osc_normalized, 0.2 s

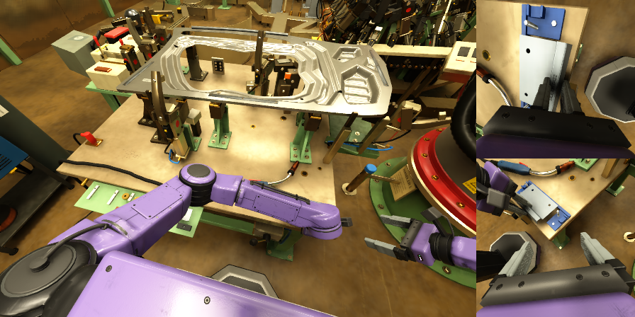R 376 -356 135, 37 53 -76, 82 -57 0, 94. L 392 -164 45, 33 -4 -94, -94 0 -33, 23. Base. Head 14 53. Camera 122 17 706, 58 15 -80, 24 -97 0

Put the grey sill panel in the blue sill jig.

[0.000, 0.000, 0.000, 0.000, 0.000, 0.000, -1.00, 0.003, 0.004, -0.005, 0.000, 0.000, 0.000, 1.00, 0.000, 0.000, 0.000, 0.000, 0.000]
